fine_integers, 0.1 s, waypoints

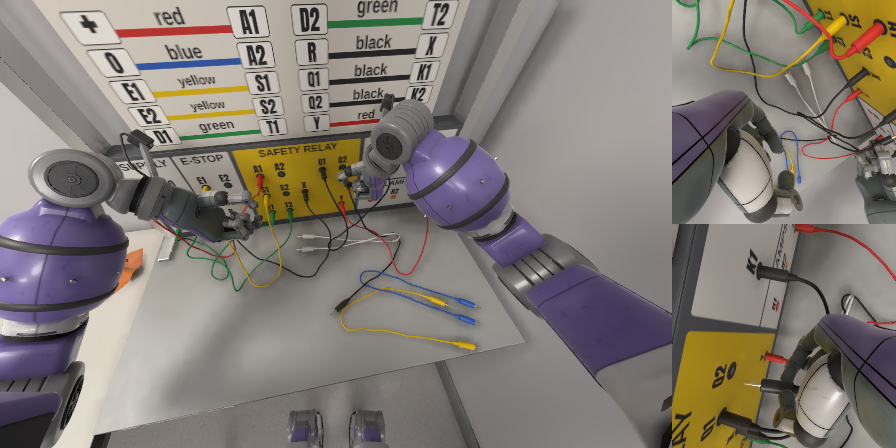R 534 -19 1003, 36 75 -56, 11 -63 -77, 1, tips 14 35 106, 19 56 108, 6 45 62, -10 43 56. L 398 131 1062, 12 -99 -7, -5 -7 100, 11, tips 17 -28 107, 17 -66 108, 7 -43 74, -10 -40 66. Base. Head 0 52. Camera 136 0 1363, 62 0 -79, 0 -100 0
53414,-1856,100344,-22052,719,-4678,80,1419,3488,10615,1927,5595,10785,641,4540,6233,-992,4312,5551,39773,13086,106200,16380,492,1410,1124,1725,-2839,10685,1743,-6604,10804,652,-4322,7447,-1017,-4001,6582,0,0,0,-5,9075

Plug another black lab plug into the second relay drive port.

53610,-1876,100215,-22208,983,-4477,0,1535,4205,10202,2096,4644,10133,641,4540,6137,-990,4357,5503,39785,13104,106236,16377,494,1407,1144,1733,-2847,10685,1708,-6670,10779,652,-4332,7378,-1001,-4033,6543,0,10,1,28,8989
